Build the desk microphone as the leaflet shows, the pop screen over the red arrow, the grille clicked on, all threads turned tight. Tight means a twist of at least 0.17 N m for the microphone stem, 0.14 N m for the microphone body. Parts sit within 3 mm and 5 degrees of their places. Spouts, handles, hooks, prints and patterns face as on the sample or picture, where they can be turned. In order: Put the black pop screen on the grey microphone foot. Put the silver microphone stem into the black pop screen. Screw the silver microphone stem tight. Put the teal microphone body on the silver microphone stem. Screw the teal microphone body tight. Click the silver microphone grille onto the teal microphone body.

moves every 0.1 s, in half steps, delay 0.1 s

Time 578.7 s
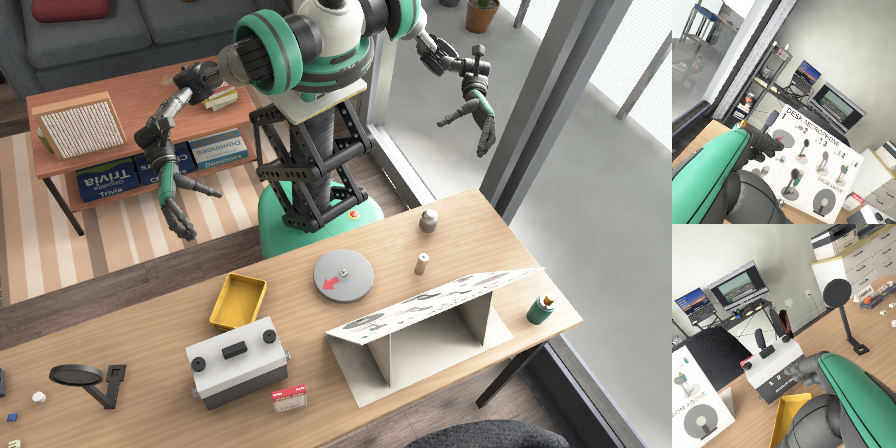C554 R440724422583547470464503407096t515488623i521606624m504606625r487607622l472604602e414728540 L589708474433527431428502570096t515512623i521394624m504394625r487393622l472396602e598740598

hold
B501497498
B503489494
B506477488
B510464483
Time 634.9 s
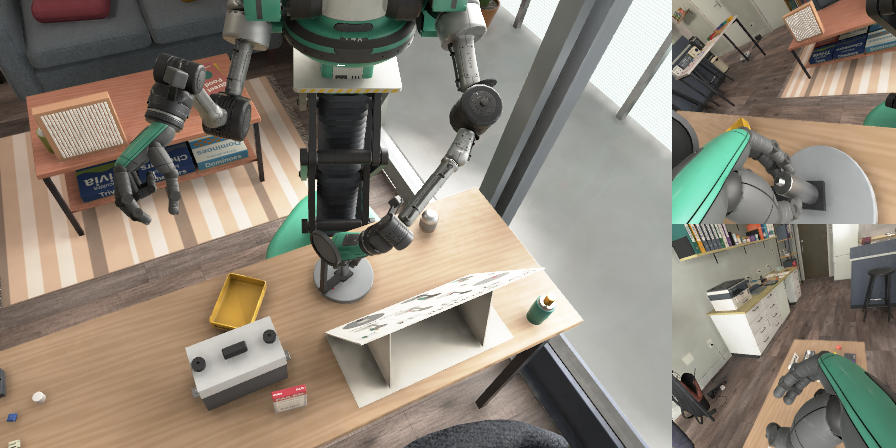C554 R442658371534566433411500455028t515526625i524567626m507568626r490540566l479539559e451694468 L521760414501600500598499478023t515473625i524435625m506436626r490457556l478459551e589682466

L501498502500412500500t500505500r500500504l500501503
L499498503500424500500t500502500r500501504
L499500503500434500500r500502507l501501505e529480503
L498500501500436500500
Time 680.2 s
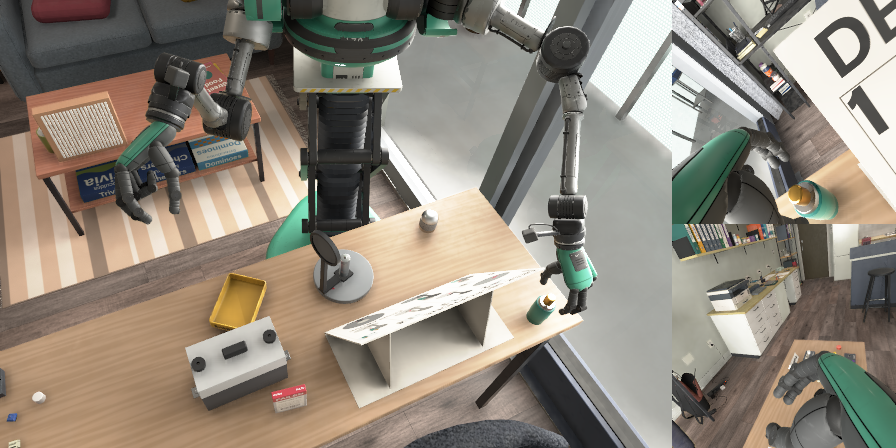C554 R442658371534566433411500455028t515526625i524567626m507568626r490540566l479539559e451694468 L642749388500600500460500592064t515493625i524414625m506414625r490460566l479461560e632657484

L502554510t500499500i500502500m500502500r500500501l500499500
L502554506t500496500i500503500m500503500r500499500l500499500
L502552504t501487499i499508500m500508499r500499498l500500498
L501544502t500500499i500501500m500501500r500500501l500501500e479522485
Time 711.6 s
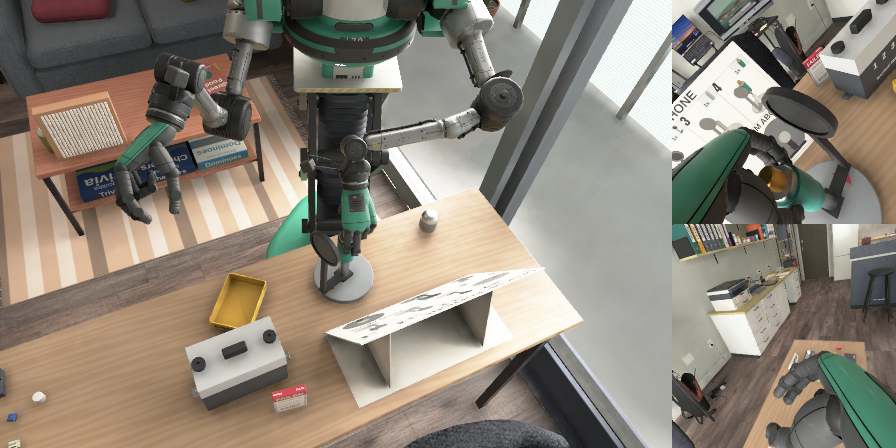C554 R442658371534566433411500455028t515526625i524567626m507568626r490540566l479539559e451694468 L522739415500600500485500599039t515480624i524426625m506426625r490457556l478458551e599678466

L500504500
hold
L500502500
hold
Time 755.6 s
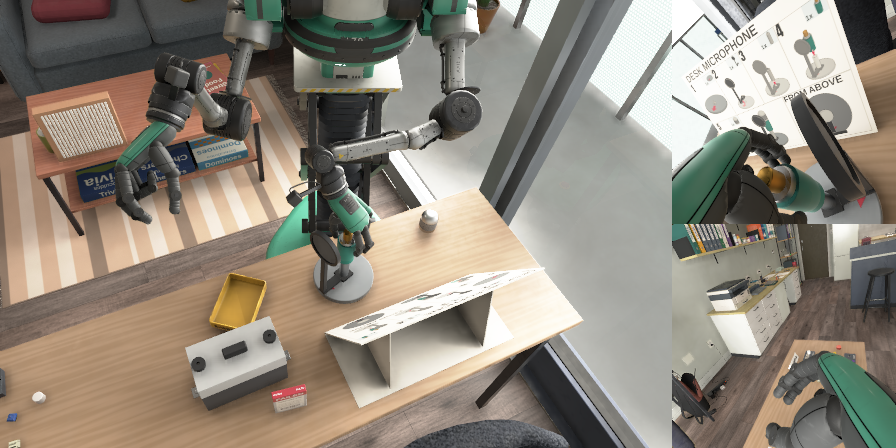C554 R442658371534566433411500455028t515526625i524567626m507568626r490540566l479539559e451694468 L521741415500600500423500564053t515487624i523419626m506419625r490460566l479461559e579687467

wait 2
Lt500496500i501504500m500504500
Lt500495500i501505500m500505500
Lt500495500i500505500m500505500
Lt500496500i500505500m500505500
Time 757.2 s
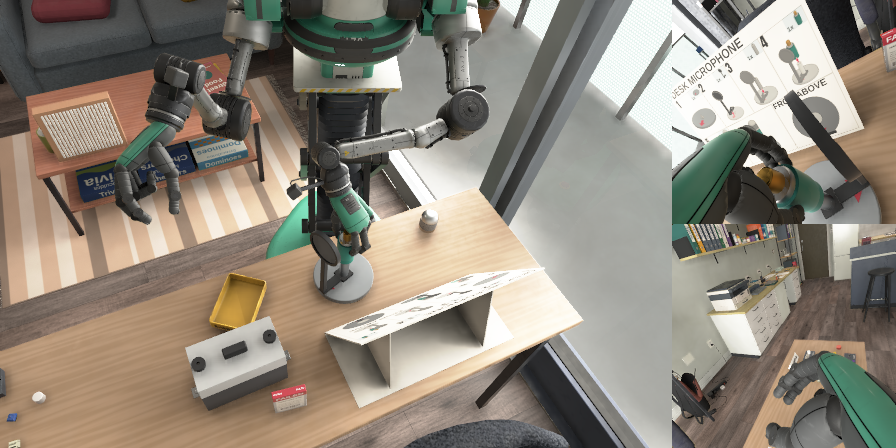C554 R442658371534566433411500455028t515526625i524567626m507568626r490540566l479539559e451694468 L521741415500600500440500580040t515481624i523426625m506426625r491460561l479460555e583687467

L500498500498618501500
L500498500500618500500i500506499r499499497l500499498e596456513
L500498500500618500500
L501500502500616500500
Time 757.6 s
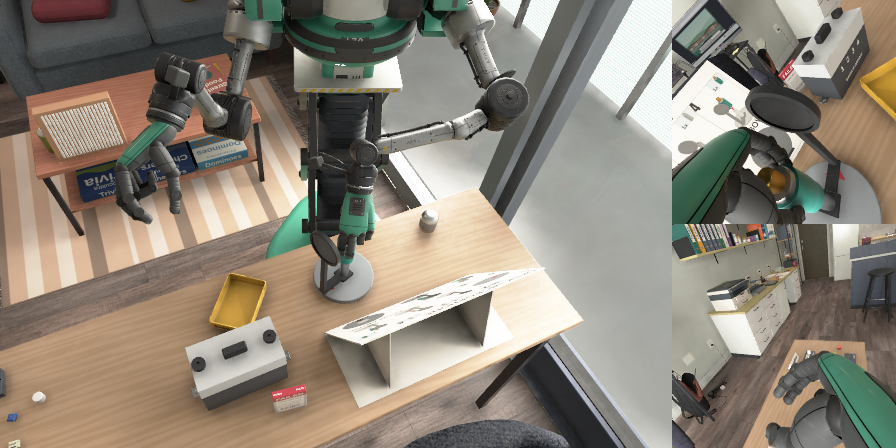C554 R442658371534566433411500455028t515526625i524567626m507568626r490540566l479539559e451694468 L521741415501600500519500598040t516481624i524426625m506426625r490459558l479460552e603680469

L499500503501610502500t500489498r500499499l500499499e537440496
L499500503501596502500
L500500500501582502500
L500500500501574502500r500499499
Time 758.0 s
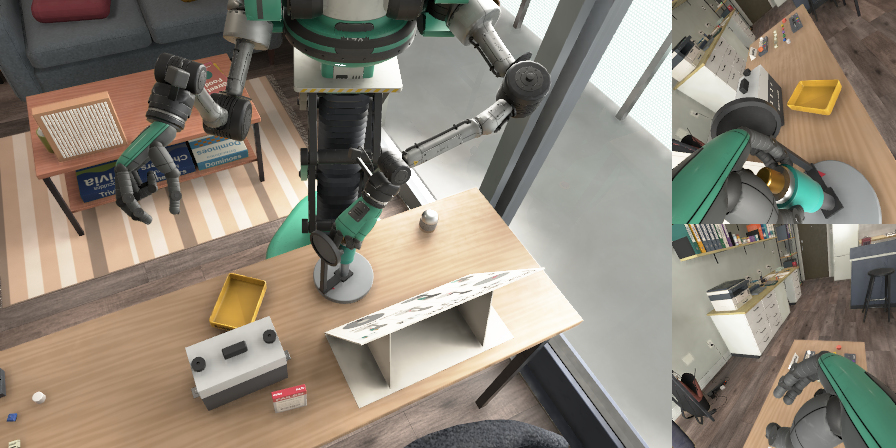C554 R442658371534566433411500455028t515526625i524567626m507568626r490540566l479539559e451694468 L521741415501600500580499561040t515481624i524426625m506426625r490458557l478458551e611669469

L500500500501576502500
L500498500501578502500
L500498500501582502500
L500500500499594503500
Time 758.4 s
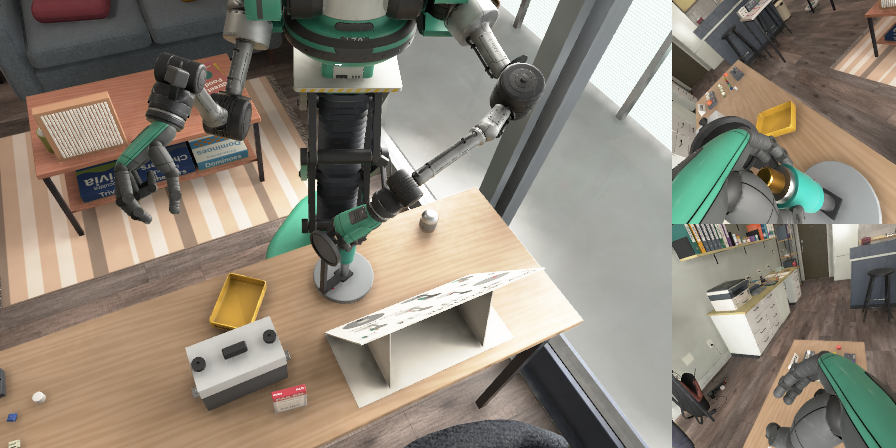C554 R442658371534566433411500455028t515526625i524567626m507568626r490540566l479539559e451694468 L521741415500600500599500512040t515481624i524426625m506426625r490458556l478458551e608669467

L498500501498608501500
L498500501498616501500
L498500501500614500500
L498498501501578502500
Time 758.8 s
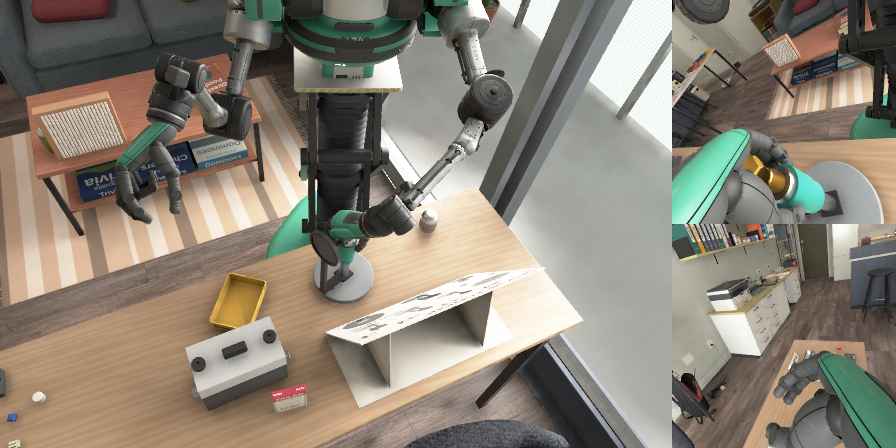C554 R442658371534566433411500455028t515526625i524567626m507568626r490540566l479539559e451694468 L521741415500600500581500442040t516481624i524427625m506426625r490458556l478458551e591674462

L498498501500534500500
L498498501499508498500
hold
hold
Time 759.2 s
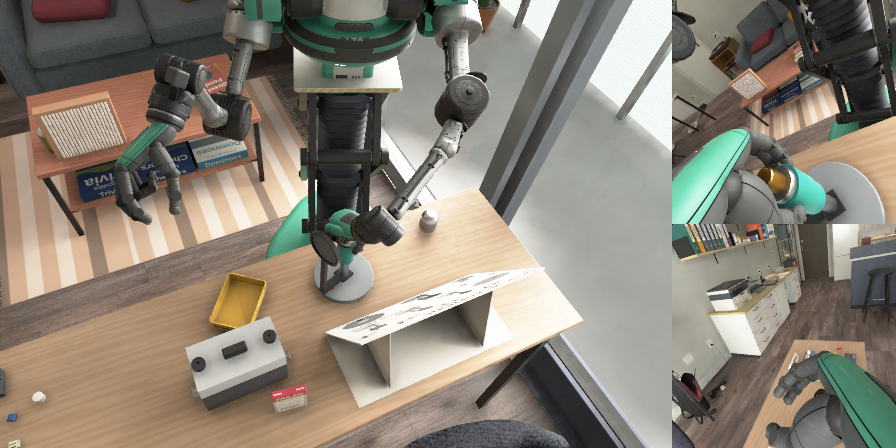C554 R442658371534566433411500455028t515526625i524567626m507568626r490540566l479539559e451694468 L521741415499600500564501423040t516482624i524427625m506427625r490458556l478458551e578673460

L500500500499496498500t499490499i499504499m500504499
L500500500499486498500t500496500i500502500m500501500
L500500500499450498500t500501500i500499500m500499500e569502506
L501500497499410498500t500501500m500499500
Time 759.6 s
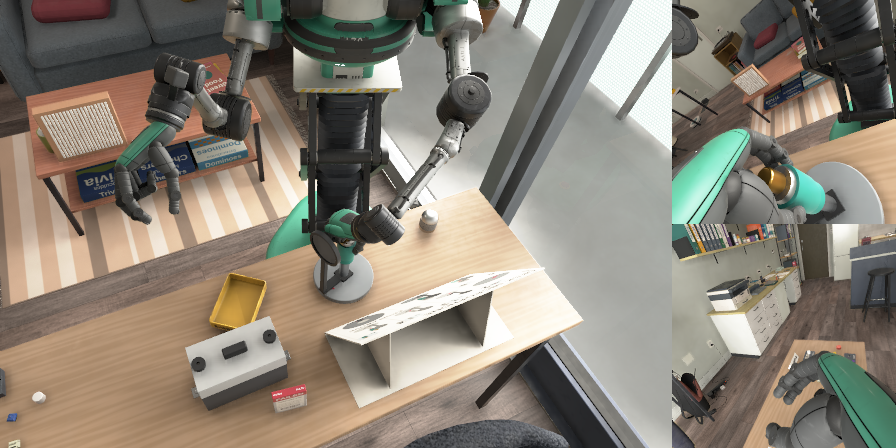C554 R442658371534566433411500455028t515526625i524567626m507568626r490540566l479539559e451694468 L521741415500600500570500428041t516483624i524427625m506427626r490458556l478458551e579673460

L504500500500388500500t500501500i500498500m500498500
L503498501500384500500t501502500i500497500m500497500e615494533
L501498502498396501500t500505500i500494500m500494500r500500501l500500501
L501498502498410501500t500503500m500494500r500500503e561468516
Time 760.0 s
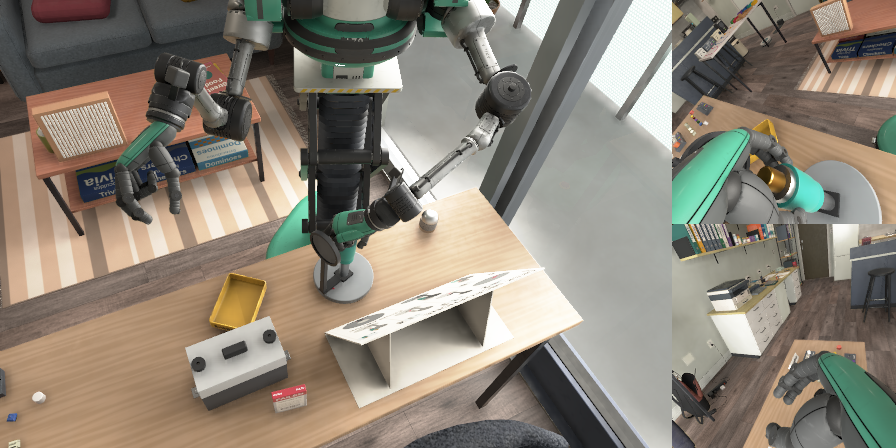C554 R442658371534566433411500455028t515526625i524567626m507568626r490540566l479539559e451694468 L521741415501600500600499495046t516485624i524424625m506424626r490458556l478458551e601673465

L499500503498420501500t499502500m500496500r500501503l501502505
L498498501501422502500t499500500r500502507l500501503e529492512
L499500503501422502500l501503504e520534522
L500498500500420500500i499500500r500500504l501502503e508568531
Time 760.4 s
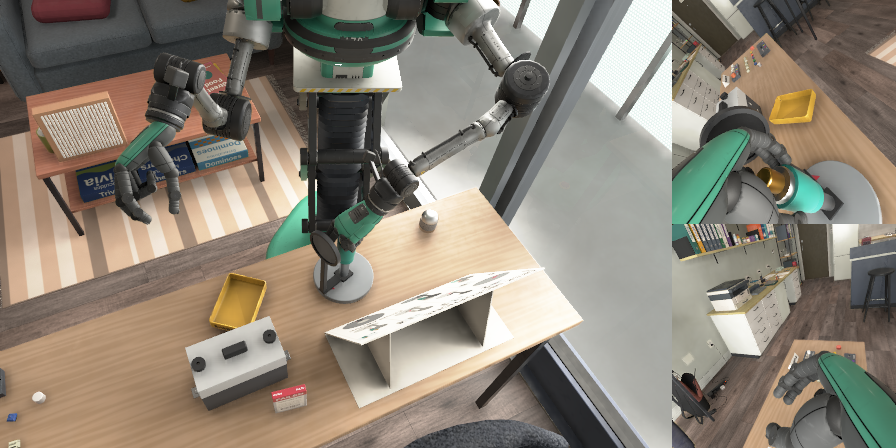C554 R442658371534566433411500455028t515526625i524567626m507568626r490540566l479539559e451694468 L521741415500600500587500549053t515487624i524419625m506419626r490459562l478460555e611668468

L501498497499406498500r500500502l501501503e490576530
L501498497500390500500r500500502
L499498498498382501500
L499498498497380499500l500500501
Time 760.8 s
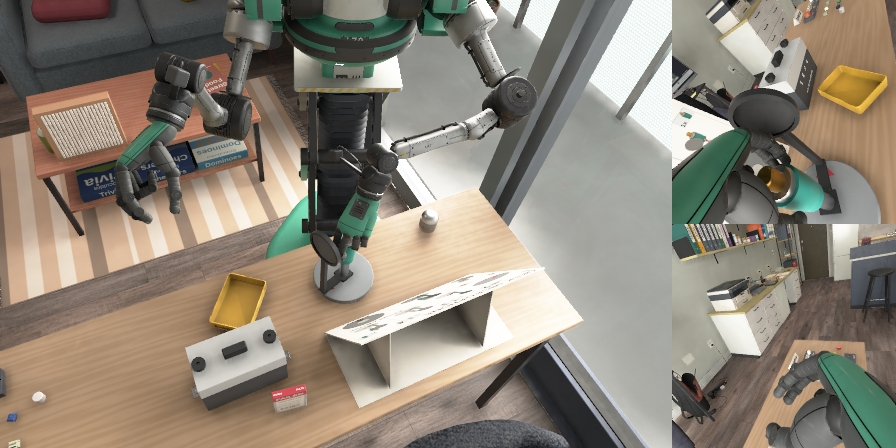C554 R442658371534566433411500455028t515526625i524567626m507568626r490540566l479539559e451694468 L521741415499600501537500593053t515487624i523419625m506419626r490460565l479461558e609682473

L499500498499380498500e408540486
L500500500501388497500
L501500502501428497500
L501500502501470497500
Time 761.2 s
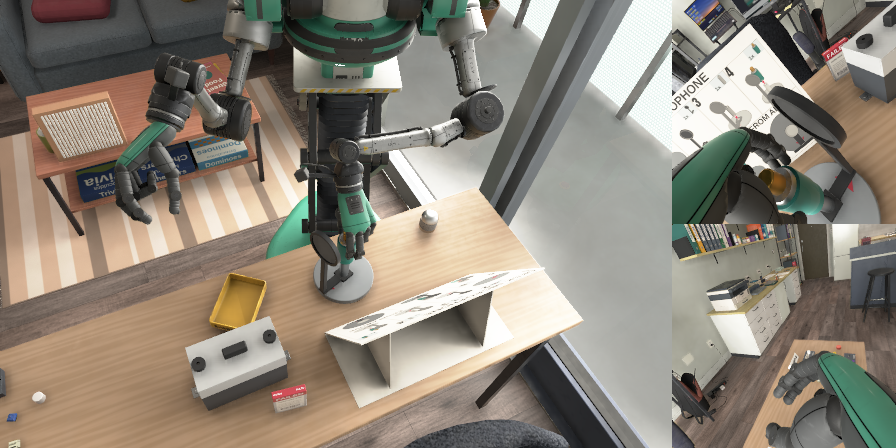C554 R442658371534566433411500455028t515526625i524567626m507568626r490540566l479539559e451694468 L521741415499600499461500592053t515487624i523419625m506419626r490460566l479462559e593691472

hold
hold
L501500502
hold
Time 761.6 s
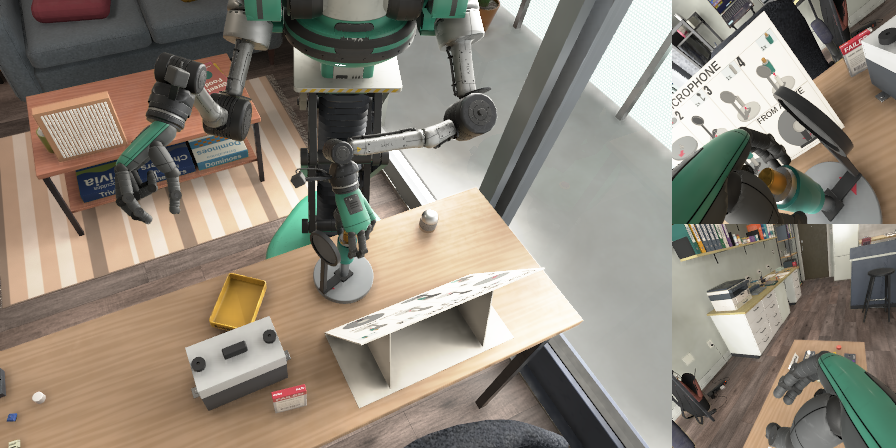C554 R442658371534566433411500455028t515526625i524567626m507568626r490540566l479539559e451694468 L521741415500600499455500589053t515487624i523419625m506419626r490460566l479462559e589692471

Lt500495500i500505500m501505500
hold
Lt500495500i500505500m500505500
Lt500496500i500505500m500505500
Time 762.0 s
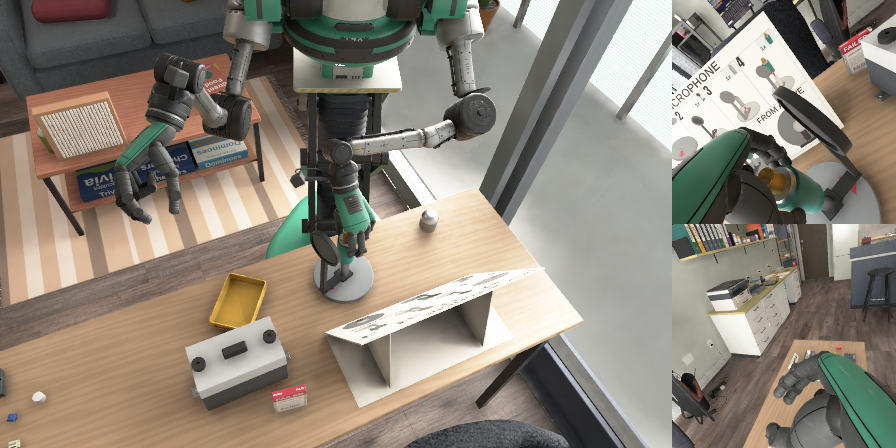C554 R442658371534566433411500455028t515526625i524567626m507568626r490540566l479539559e451694468 L521741415500600500456500590045t515483624i523424625m507423626r490460566l479462559e589692471

Lt500501500i500505500m500505500
Li501500500m500502500
Lt500496499i500501499m500502499l500499500
Lt500490499i500503499m500504498r500500498l500499498
Lt500488498i499506499m500505498r500500497l501500497
Lm500506498l501500497
